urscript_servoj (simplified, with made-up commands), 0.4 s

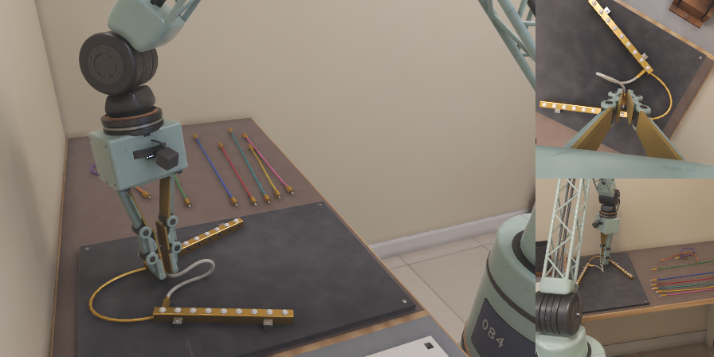R joints 22 37 104 9 46 -140, 711 -230 53, -6 15 -99, 93 36 0, 10. Torso joints 7. Base. Camera 751 384 547, -31 -82 -48, -94 34 2
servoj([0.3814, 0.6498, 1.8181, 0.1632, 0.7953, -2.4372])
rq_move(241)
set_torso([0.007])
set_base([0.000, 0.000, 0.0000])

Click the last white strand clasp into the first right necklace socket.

servoj([0.4183, 0.6906, 1.7687, 0.2230, 0.8616, -2.5141])
rq_move(254)
set_base([0.000, 0.000, -0.0003])
